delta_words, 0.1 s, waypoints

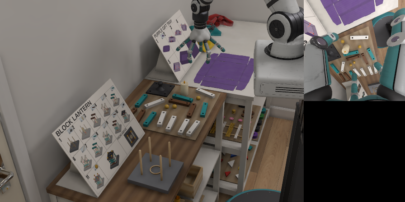R 195 847 1733, 1 100 0, -17 0 -99, 125, tips 0 -73 147, 113 -37 129, 41 56 147, -41 56 147, -113 -37 129. Base. Camera 1074, -3 54 84, 100 5 0

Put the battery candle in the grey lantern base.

R left 57 down 83 near 2 cw 3 close 29t500512500i500500500m489486500r511486500l500500500 B500500500
